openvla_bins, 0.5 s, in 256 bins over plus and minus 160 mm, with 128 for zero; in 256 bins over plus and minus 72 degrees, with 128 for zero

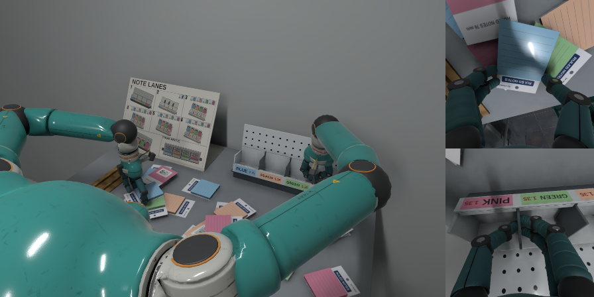R 303 89 989, 10 61 78, -90 -27 33, 0, tips 0 -10 145, 12 7 146, -12 7 147. L -280 150 982, 1 84 54, 64 41 -65, 71, tips 0 45 146, 12 -43 147, -12 -42 147. Base. Camera 690, -1 -84 -54

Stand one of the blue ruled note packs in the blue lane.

128 128 128 128 128 128 78 128 110 128 128 146 128 128 146 128 128 128 128 128 128 128 111 128 126 127 128 129 127 128 130 127 128 128 128
